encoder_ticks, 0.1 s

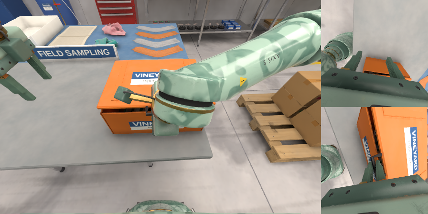R joints 112 16 -93 134 -143 100 -5, 372 15 168, 46 23 -86, 88 3 48, 10. L joints 130 68 -100 115 -116 125 -84, 416 328 241, 1 -1 -100, 100 3 1, 70. Torso joints 289. Base. Head 0 52. Camera 161 1 468, 62 0 -78, 0 -100 0
3324,2232,985,3571,422,3186,1989,10,3521,2822,906,3362,725,3467,1091,70,289,0,0,2048,2048,2634

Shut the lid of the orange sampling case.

3317,2234,980,3572,419,3183,1991,0,3521,2821,906,3361,726,3467,1091,70,289,0,0,2048,2048,2634
